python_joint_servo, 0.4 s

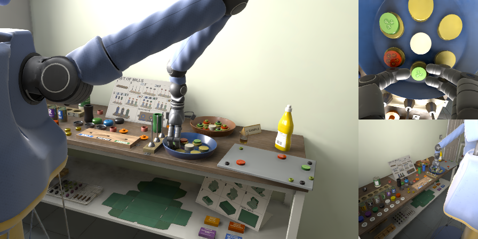R joints -20 124 -6 130 -49 7 -41, 492 -536 21, 0 0 -100, -100 3 0, 33, tips 0 -29 159, 15 26 160, -15 27 160. Torso joints 549. Base. Camera -792 -680 577, 94 10 -32, 12 -99 5
arm.servo_j([-0.346, 2.156, -0.107, 2.266, -0.850, 0.127, -0.724])
arm.gripper.move(0.033)
arm.move_thumb(0.000, -0.029, 0.159)
arm.move_index(0.015, 0.026, 0.160)
arm.move_middle(-0.015, 0.027, 0.160)
torso.move(0.549)
base.move(0.000, 0.000, 0.000)

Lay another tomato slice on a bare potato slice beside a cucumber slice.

arm.servo_j([-0.264, 2.177, -0.126, 2.275, -0.877, 0.187, -0.713])
arm.gripper.move(0.035)
arm.move_thumb(0.000, -0.030, 0.159)
arm.move_index(0.015, 0.029, 0.160)
arm.move_middle(-0.015, 0.029, 0.160)
